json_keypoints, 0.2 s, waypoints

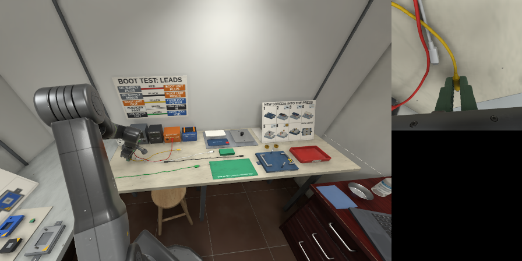R 528 -325 37, 38 14 -91, -34 94 0, 9. Base. Camera -122 -76 666, 42 -68 -60, -85 -53 0
{"arm": {"points": [481.6, -341.1, 146.1, 532.7, -338.5, 36.6, 522.8, -311.0, 36.5]}, "base": [0.0, 0.0, 0.000]}

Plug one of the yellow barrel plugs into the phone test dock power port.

{"arm": {"points": [430.5, -334.2, 152.8, 479.6, -334.5, 42.8, 475.6, -315.0, 42.7]}}
